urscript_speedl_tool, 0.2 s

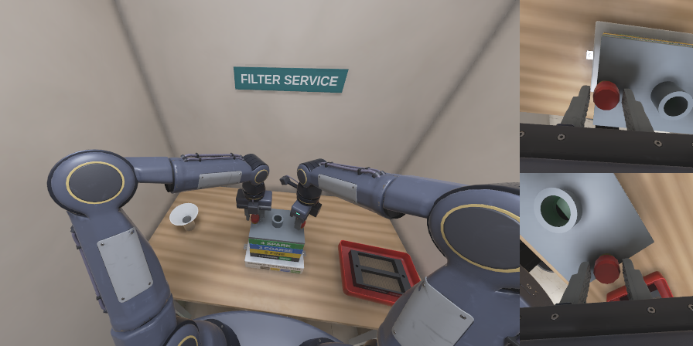R 144 524 352, 0 100 0, 61 0 79, 39. L -18 524 371, 0 100 1, 100 0 -9, 39. Base. Camera 1539, 0 65 76, 100 0 0

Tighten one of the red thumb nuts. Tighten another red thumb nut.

speedl(in_tool([-0.002, -0.005, 0.004, 0.00, 0.00, 0.00]), a=5) # right
rq_move(165) # right
speedl(in_tool([0.000, 0.000, 0.000, 0.00, 0.00, 0.00]), a=5) # left
rq_move(153) # left
set_base([0.000, 0.000, 0.00])
